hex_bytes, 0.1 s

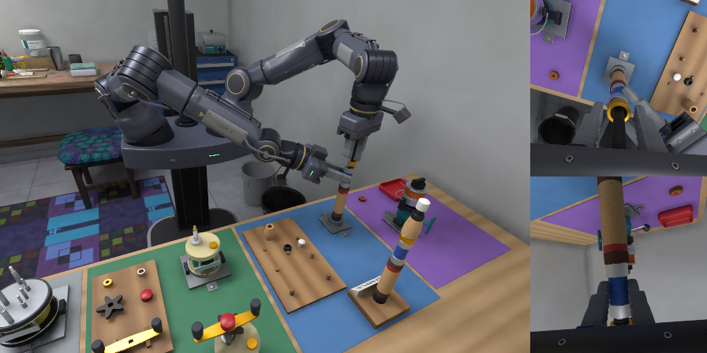R 233 408 632, 94 34 -2, 2 0 100, 21. L 240 355 632, 0 100 0, -78 0 -63, 36. Base. Camera 583, 3 56 83, 100 -6 0

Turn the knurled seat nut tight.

800800800800800800FEF8027FC7FF814812577ACE800800800
